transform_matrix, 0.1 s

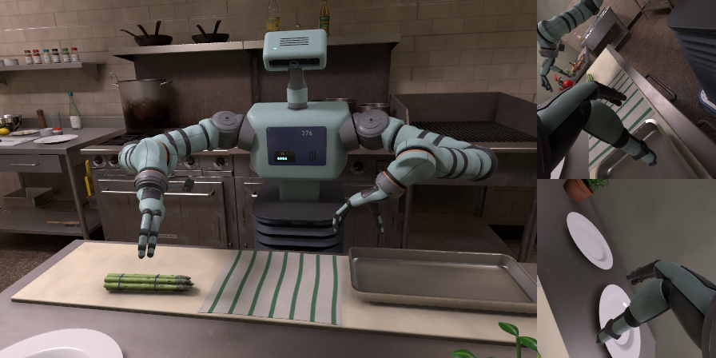R 650 -229 155, 38 -6 -92, 85 41 33, 81, tips 13 -10 103, 18 89 104, 3 90 105. L 430 172 99, 0 -5 -100, 1 100 -5, 81, tips 13 10 103, 18 -89 104, 3 -90 105. Base. Camera 1187 98 477, -93 -17 -32, -16 99 -4
right matrix: -0.355 0.854 0.382 0.650 0.911 0.407 -0.062 -0.229 -0.208 0.326 -0.922 0.155; gripper: 0.081; thumb: 0.013 -0.010 0.103; index: 0.018 0.089 0.104; middle: 0.003 0.090 0.105
left matrix: -1.000 0.010 -0.004 0.430 0.011 0.999 -0.050 0.172 0.003 -0.050 -0.999 0.099; gripper: 0.081; thumb: 0.013 0.010 0.103; index: 0.018 -0.089 0.104; middle: 0.003 -0.090 0.105
base: 0.000 0.000 0.000

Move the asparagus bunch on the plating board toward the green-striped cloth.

right matrix: -0.212 0.965 0.153 0.620 0.975 0.220 -0.036 -0.257 -0.069 0.142 -0.988 0.117
left matrix: -1.000 0.010 -0.004 0.430 0.011 0.999 -0.050 0.173 0.003 -0.051 -0.999 0.099
